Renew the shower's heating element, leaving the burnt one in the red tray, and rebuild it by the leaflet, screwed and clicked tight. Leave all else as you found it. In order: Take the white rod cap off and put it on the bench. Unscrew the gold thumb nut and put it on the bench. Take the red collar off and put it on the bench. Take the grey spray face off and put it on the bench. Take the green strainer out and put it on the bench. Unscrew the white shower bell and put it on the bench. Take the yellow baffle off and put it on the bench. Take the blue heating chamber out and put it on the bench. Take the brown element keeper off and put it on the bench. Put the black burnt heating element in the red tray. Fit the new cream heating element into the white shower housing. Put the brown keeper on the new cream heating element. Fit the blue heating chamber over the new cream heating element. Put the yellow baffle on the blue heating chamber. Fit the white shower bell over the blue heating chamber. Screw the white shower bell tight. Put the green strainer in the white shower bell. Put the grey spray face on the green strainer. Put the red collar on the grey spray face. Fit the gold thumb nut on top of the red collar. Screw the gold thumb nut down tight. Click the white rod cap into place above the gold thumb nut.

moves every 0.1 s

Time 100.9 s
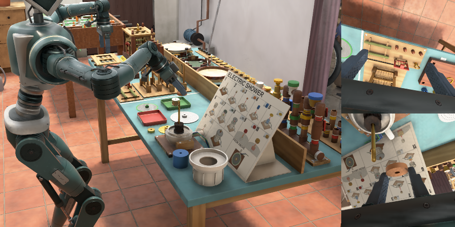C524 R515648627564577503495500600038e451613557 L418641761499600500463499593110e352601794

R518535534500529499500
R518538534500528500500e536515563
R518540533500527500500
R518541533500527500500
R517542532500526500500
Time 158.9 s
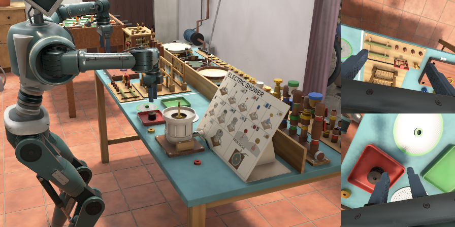C524 R480685697501600500526500597034e472614624 L418641761499600500463499593110e352601794

R482519542501450500500
R485517535501458500500
R488512527501467500500
R494506514500482499500
R498502505
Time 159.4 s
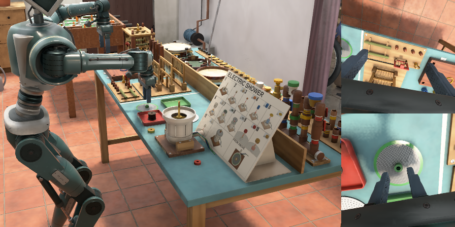C524 R473692713501600501460500591034e467619640 L418641761499600500463499593110e352601794

hold
hold
R500508500501501501500
R500516500
R500518500500501500500
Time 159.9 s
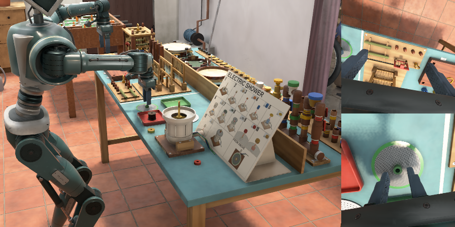C524 R473696713501600501460499592034e467621640 L418641761499600500463500593110e352601794

R500515500500501500466
R500510500
hold
hold
hold
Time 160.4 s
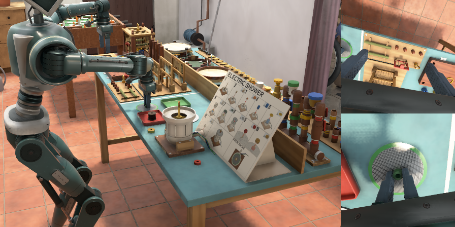C524 R473700713501600501461499592017e466624641 L418641761499600500463500593110e352601794

hold
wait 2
R501485497
R503470493
R508464481
R512466468
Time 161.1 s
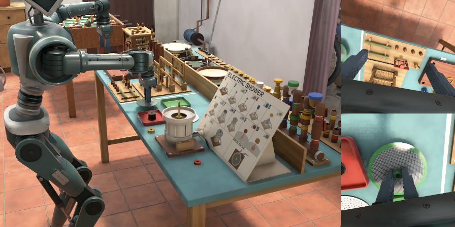C524 R474690709501600502461499592016e469618636 L418641761499600500463500593110e352601794

R516469460
R517472456499500500500
R517474455
R518475455
R518475455
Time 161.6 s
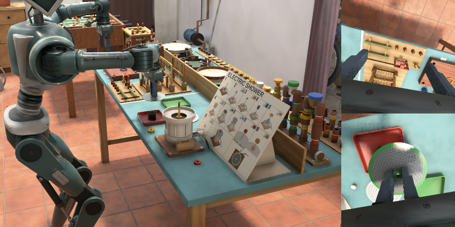C524 R483674686501600502461499592016e473609612 L418641761499600500463500593110e352601794

R518475455e498486459
R518475455e495485459
R518475455
R518476455
R518476455
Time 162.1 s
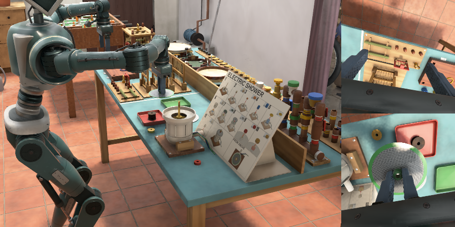C524 R492661661501600501461499592016e470602589 L418641761499600500463500593110e352601794

R518477453
R519478453
R519478454
R519480454
R519481453500500500500e485496475
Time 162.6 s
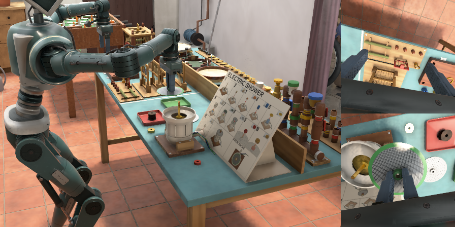C524 R502649636501600501461499592016e462601572 L418641761499600500463500593110e352601794

R518484453e485497477
R516491459e488500482
R513500468e491502487
R508513481
R504522491
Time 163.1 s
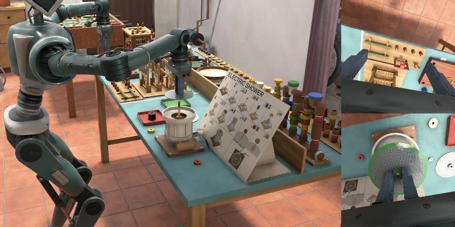C524 R509647616501600501461499592016e456601563 L418641761499600500463500593110e352601794

R501521498
R500514500
R500507501
hold
hold
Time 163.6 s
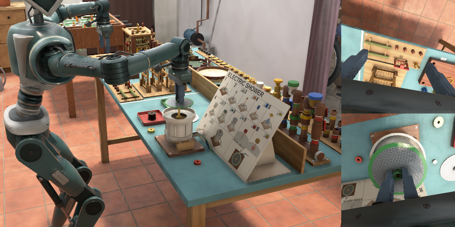C524 R509653616501600501461500592016e456603562 L418641761499600500463499593110e352601794

R500500500
R500502500
R500513500
R500525500
R500529500
R500527500
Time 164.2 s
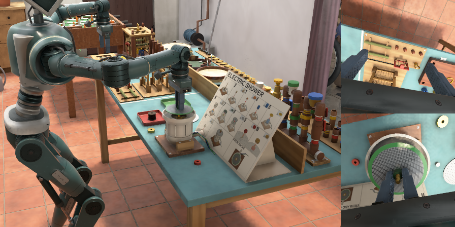C524 R509662616501600501461499592016e456606562 L418641761499600500463499593110e352601794

R500518500
R500509500500500500517
hold
hold
hold
